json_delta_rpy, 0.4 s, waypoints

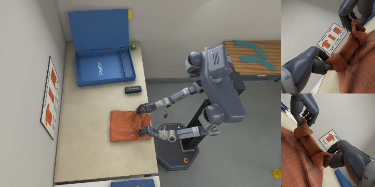R 436 -70 881, 80 0 -60, 56 38 74, 0, tips 17 46 121, 20 61 126, 4 60 125, -12 56 122, -28 56 109. L 446 103 882, 80 0 -60, -56 37 -74, 1, tips 17 -45 121, 21 -62 126, 4 -60 125, -13 -56 122, -27 -56 109. Base. Camera 670 725 2462, -14 -52 -84, -99 11 10

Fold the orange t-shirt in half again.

{"right": {"position": {"x": -13.6, "y": -0.3, "z": -11.0}, "thumb": {"thumb_x": 1.6, "thumb_y": 18.9, "thumb_z": -9.7}, "index": {"index_x": 0.0, "index_y": -18.5, "index_z": -7.2}, "middle": {"middle_x": 0.8, "middle_y": -7.3, "middle_z": -3.0}, "ring": {"ring_x": 0.2, "ring_y": -1.4, "ring_z": -0.6}, "little": {"little_x": 0.1, "little_y": 0.0, "little_z": 0.0}}, "left": {"position": {"x": -13.7, "y": 1.2, "z": -10.9}, "rotation": {"roll": 0.0, "pitch": 0.1, "yaw": 0.1}, "grip": 0.00, "thumb": {"thumb_x": 1.3, "thumb_y": -21.1, "thumb_z": -10.8}, "index": {"index_x": -0.6, "index_y": 19.9, "index_z": -7.8}, "middle": {"middle_x": 0.4, "middle_y": 7.9, "middle_z": -3.4}, "ring": {"ring_x": 0.2, "ring_y": 1.3, "ring_z": -0.5}, "little": {"little_x": 0.2, "little_y": -0.9, "little_z": 0.0}}, "base": {"forward": -0.1, "left": 0.0, "turn_left": 0.0}}
